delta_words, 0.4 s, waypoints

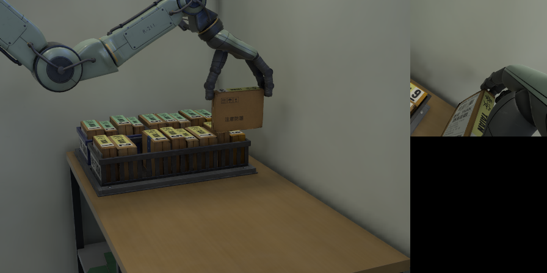R 78 277 1372, 3 100 -6, 95 -1 31, 115, tips 18 -18 144, 28 133 145, 6 131 147, -16 126 145. Base. Camera 521, 0 27 96, 100 1 0

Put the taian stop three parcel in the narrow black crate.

R left 63 down 1 away 65 tipaway 2 ccw 30 tipleft 2t500506501i499489503m500492501 B500500500
